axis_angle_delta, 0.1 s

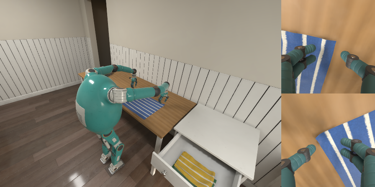R 627 -240 858, 3 3 -100, -94 35 -2, 48, tips 0 -33 146, 12 32 147, -12 32 147. L 628 274 854, 4 -1 -100, 98 18 4, 48, tips 0 33 146, 12 -31 147, -12 -32 147. Base. Camera -398 -843 1666, 62 59 -52, 71 -70 5

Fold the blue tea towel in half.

right position: -0.1 0.0 0.2; rotation: -0.03 -1.00 -0.06 0.1; gripper: 4.8; thumb: 0.0 0.0 0.0; index: 0.0 0.0 0.0; middle: 0.0 0.0 0.0
left position: -0.1 0.0 0.1; rotation: 0.06 -0.99 0.14 0.1; gripper: 4.8; thumb: 0.0 0.0 0.0; index: 0.0 0.0 0.0; middle: 0.0 0.0 0.0
base: 0.0 0.0 0.0
